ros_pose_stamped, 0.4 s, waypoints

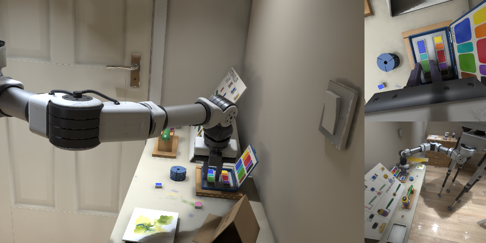R 744 -313 33, 23 23 -95, 74 -67 2, 23. Base. Camera 95 -898 464, 63 71 -31, 76 -64 9
pose: {position: {x: 0.7437, y: -0.3131, z: 0.0331}, orientation: {x: -0.902, y: -0.400, z: -0.152, w: 0.058}}
gripper: {position: 0.0228}
base: {forward: 0.0000, left: 0.0000, turn_left: 0.000}

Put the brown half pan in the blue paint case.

pose: {position: {x: 0.7403, y: -0.3044, z: 0.1021}, orientation: {x: -0.928, y: -0.336, z: -0.156, w: 0.048}}
gripper: {position: 0.0318}
base: {forward: -0.0002, left: -0.0001, turn_left: 0.000}
